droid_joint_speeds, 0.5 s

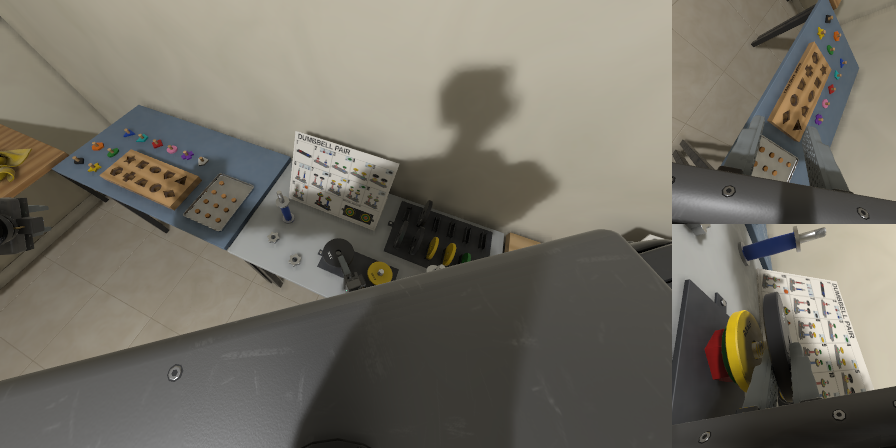R joints -6 4 -66 53 67 22 127, 368 -99 76, 99 13 -4, 4 0 100, 14. L joints 79 83 -92 106 -41 -34 1, 539 609 392, 65 28 -71, 76 -25 60, 40. Torso joints 930. Base. Head -14 62. Camera 114 -15 861, 46 -11 -88, -24 -97 0

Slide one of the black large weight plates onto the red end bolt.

[0.01, -0.09, 0.10, -0.22, -0.01, 0.15, 0.09, 0.74, 0.00, 0.00, 0.00, 0.00, 0.00, 0.00, 0.00, 0.64, 0.000, 0.000, 0.000, 0.000, 0.00, 0.00]
